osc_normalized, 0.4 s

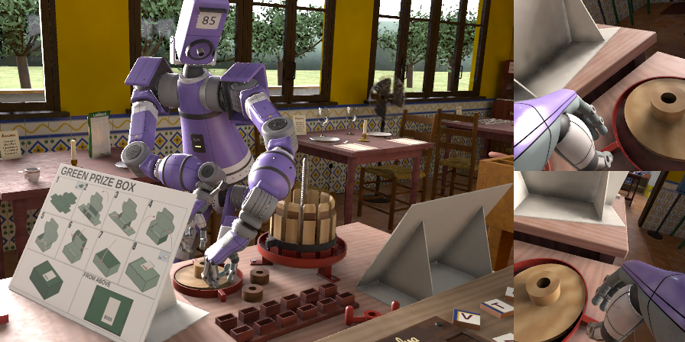R 397 206 60, 10 32 -94, 77 -62 -13, 25, tips 15 27 124, 23 67 125, 7 66 125, -10 41 66. L 549 378 58, -20 -2 -98, -73 67 13, 24, tips 15 -27 124, 23 -66 126, 6 -67 125, -10 -40 66. Base. Camera 1627 953 616, -89 -40 -22, -42 91 3

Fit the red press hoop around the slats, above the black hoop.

[0.001, -0.001, -0.171, -0.001, -0.001, -0.015, 0.66, 0.002, 0.023, 0.003, 0.002, -0.026, 0.001, -0.003, -0.026, 0.002, 0.000, 0.000, 0.000, 0.000, -0.004, -0.171, 0.000, 0.000, 0.000, 0.65, -0.003, -0.018, 0.000, 0.000, 0.023, 0.002, 0.000, 0.026, 0.002, 0.000, 0.000, 0.000, 0.000, 0.000, 0.000]
